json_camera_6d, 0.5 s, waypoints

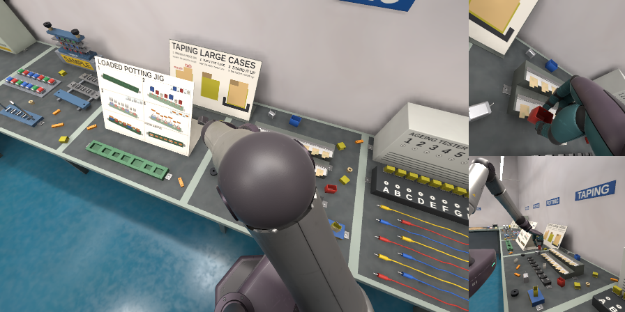R 53 -41 759, 19 50 85, 66 -70 26, 9, tips 15 29 125, 16 63 126, 6 44 69, -10 41 61, -22 40 55. Base. Head 43 59. Camera 739, 0 -51 -86
{"arm": {"position": [0.053, -0.041, 0.759], "rotation": [-0.724, -0.512, 0.463, 0.663, -0.700, 0.264], "gripper": 0.009, "thumb": [0.015, 0.029, 0.125], "index": [0.016, 0.063, 0.126], "middle": [0.006, 0.044, 0.069], "ring": [-0.010, 0.041, 0.061], "little": [-0.022, 0.040, 0.055]}, "base": [0.000, 0.000, 0.000], "head": [0.747, 1.029]}

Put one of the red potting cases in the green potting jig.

{"arm": {"position": [0.051, -0.042, 0.761], "rotation": [-0.724, -0.511, 0.464, 0.663, -0.701, 0.263], "gripper": 0.000, "thumb": [0.016, 0.034, 0.124], "index": [0.016, 0.058, 0.125], "middle": [0.006, 0.043, 0.069], "ring": [-0.010, 0.041, 0.061], "little": [-0.021, 0.040, 0.055]}, "base": [-0.044, 0.086, 0.110], "head": [0.747, 1.029]}
